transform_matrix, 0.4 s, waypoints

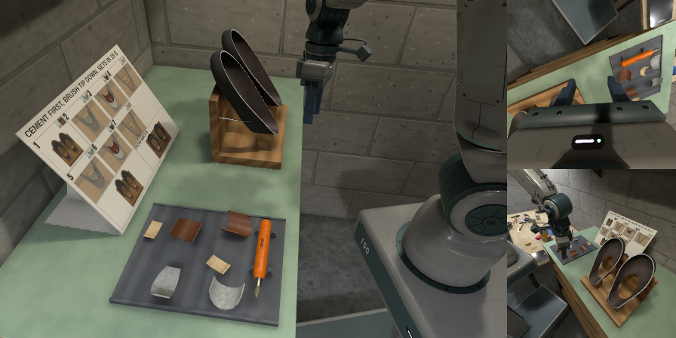R 227 -326 236, 6 21 -98, 53 82 21, 60. Camera 501 311 665, -17 -73 -66, -98 19 4
matrix: -0.844 0.532 0.060 0.227 0.533 0.821 0.206 -0.326 0.060 0.206 -0.977 0.236; gripper: 0.060

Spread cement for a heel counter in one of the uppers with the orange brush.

matrix: -0.520 0.845 0.121 0.278 0.812 0.446 0.377 -0.258 0.265 0.294 -0.918 0.190
